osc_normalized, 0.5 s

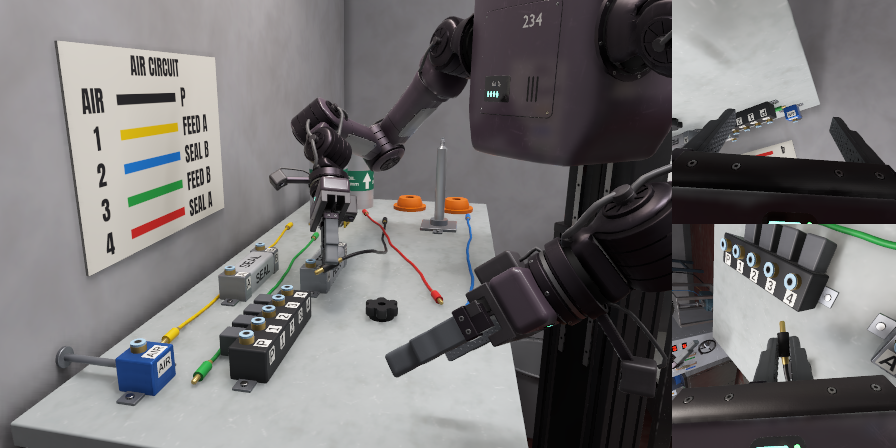R 408 -75 90, 24 62 -75, -8 -75 -65, 12. L 450 283 115, 57 -54 -62, 81 50 31, 110. Base. Camera 700 656 356, -37 -89 -26, -92 38 -1

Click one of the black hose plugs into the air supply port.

[0.293, 0.126, 0.094, 0.262, 0.326, -0.407, 1.00, 0.144, -0.001, 0.354, 0.001, 0.148, 0.207, -1.00, 0.000, 0.000, 0.000]
